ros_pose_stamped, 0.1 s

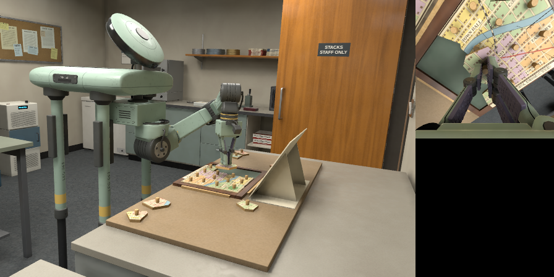R 538 22 87, 1 -1 -100, -72 -70 0, 8. Base. Camera 950 -1096 403, -40 90 -20, 91 41 4
pose: {position: {x: 0.5375, y: 0.0220, z: 0.0872}, orientation: {x: 0.922, y: -0.388, z: 0.005, w: 0.001}}
gripper: {position: 0.0079}
base: {forward: 0.0000, left: 0.0000, turn_left: 0.000}

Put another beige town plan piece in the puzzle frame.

pose: {position: {x: 0.5149, y: 0.0653, z: 0.0798}, orientation: {x: 0.929, y: -0.371, z: -0.001, w: -0.002}}
gripper: {position: 0.0001}
